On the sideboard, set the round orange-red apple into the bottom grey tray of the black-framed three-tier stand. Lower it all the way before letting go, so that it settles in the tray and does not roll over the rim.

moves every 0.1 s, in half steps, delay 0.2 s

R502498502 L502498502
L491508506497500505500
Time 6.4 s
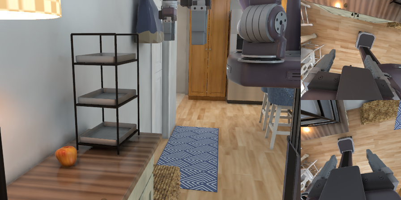C511 R523503588500600499522501598094e582413576 L533504439501600500522500597094e579410474

L477522515494500510500
R502500500 L459540527491500516500
L441556539491500523500
L430564546489500527500
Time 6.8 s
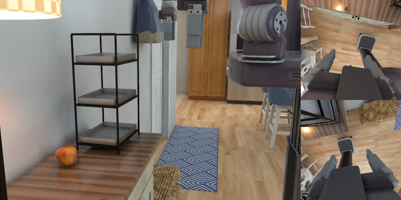C511 R523503588500600499522501598094e582413576 L528509442494600496522505597094e577410474

L424566547492500530500
Re498500500 L423568549495502532500e441526492
L425568549497502531500
L424568553501502533500
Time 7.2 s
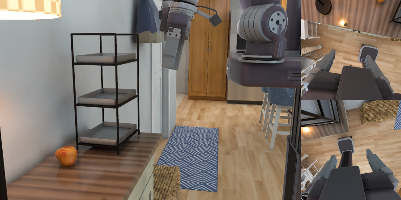C511 R523503588500600499522501598094e582413576 L512523451475596490520516597094e566413472

L424568553503502532500
L422568556504500530500
L422568556506502527500
L424568553508504527500
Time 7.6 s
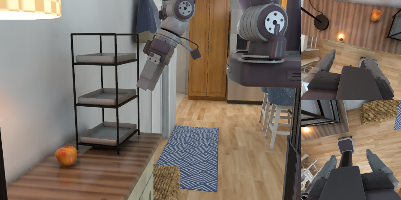C511 R523503588500600499522501598094e582413576 L495538462455589491517519597094e547423472

L425568551510504527500
L427566551512504526500
L427566551513506524500
L429566548513506522500
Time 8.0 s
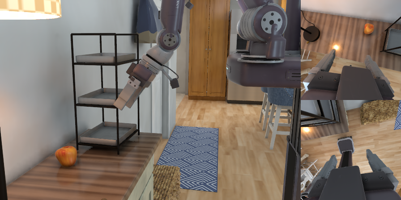C511 R523503588500600499522501598094e582413576 L478553473440580497516515597094e529440475

L429568548514506519500
L427570549514506517500
L429570548514506515500
L432570545513504514500
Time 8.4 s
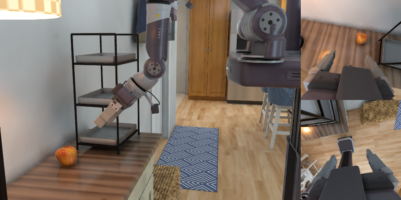C511 R523503588500600499522501598094e582413576 L462568483430571507518508598094e516460478

L433570541513504512500
L442566535510504508500
L456556526508502507500
L475534516
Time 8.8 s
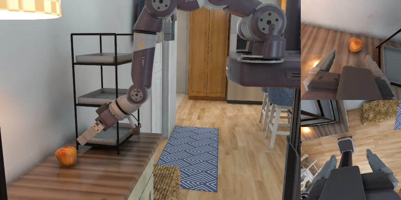C511 R523503588500600499522501598094e582413576 L447583492425564515521501598094e510480482

L491514506
hold
L502498500
hold
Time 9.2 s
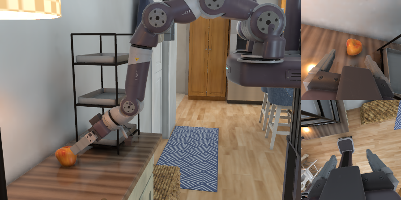C511 R523503588500600499522501598094e582413576 L444588494424563516521500598094e509486482

L493506508
L482516520500502500500
L469530525
L454538524
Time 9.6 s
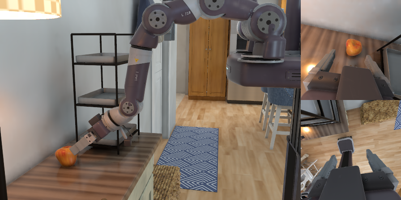C511 R523503588500600499522501598094e582413576 L442590496424563517522500598094e509489484

L449544521
L452542516
L461532510
L471522506500500500495
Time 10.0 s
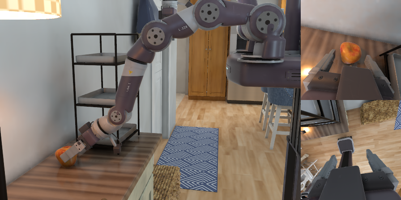C511 R523503588500600499522501598094e582413576 L431599500424563517522500598094e508503486

L484514503
L494506501
L498500500500500502495
hold
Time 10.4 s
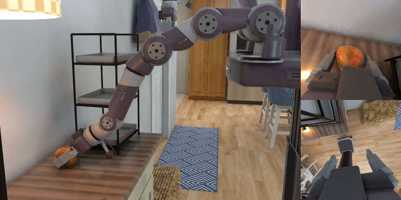C511 R523503588500600499522501598094e582413576 L426603501424563517522500598089e509509487

L502496500500500500495
L502496500
L502498500500500500495
hold
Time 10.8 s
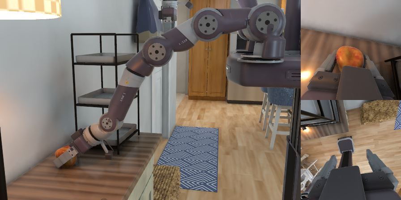C511 R523503588500600499522501598094e582413576 L426603501424563517522500598079e509510487

L502498500500500500495
hold
L502498500500500500495
hold
L510486498
L521466491500500502500
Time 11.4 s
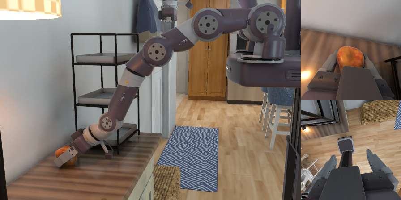C511 R523503588500600499522501598094e582413576 L426603501424563517522500598074e509510487

L539448483501500506500
L564438474502502508500
L582442472502502510500
L593446476503502512500
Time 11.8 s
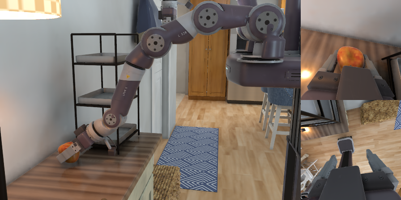C511 R523503588500600499522501598094e582413576 L432596499423561518522500598074e508497485

L598456481503502514500
L600462491503502514500
L603466502503502514500
L604468516503502514500
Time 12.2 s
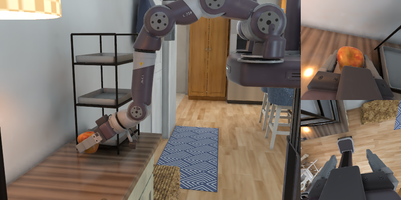C511 R523503588500600499522501598094e582413576 L452586494419554520524500597074e511486481

L599472532503502514500
L596476547503502512500
L589478563503504512500e522520581
L578482577503504514500e531524606
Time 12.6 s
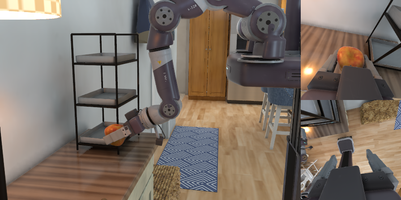C511 R523503588500600499522501598094e582413576 L474580498414547522525500597074e516486488

L566486588503502514500e548526627
L558490596503502514500
L543490603503502514500
L531494606503504512500
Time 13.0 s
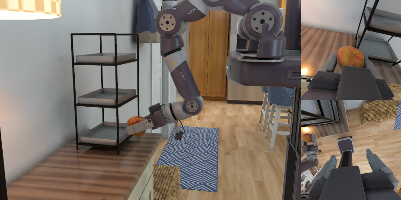C511 R523503588500600499522501598094e582413576 L489577515411539524526500597074e525490513

L518496594504504509500
L506498574504502507500
L500500547
L498498519500500502500
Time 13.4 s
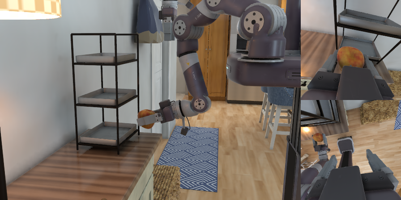C511 R523503588500600499522501598094e582413576 L494576536409531527528500596074e539492532

hold
hold
hold
hold
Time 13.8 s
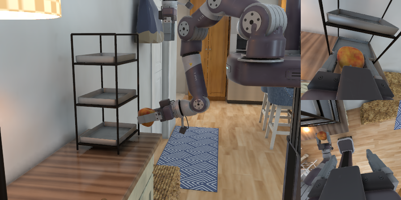C511 R523503588500600499522501598094e582413576 L494576540408529527528500596074e541492533

hold
L503496497
hold
R502498498
hold
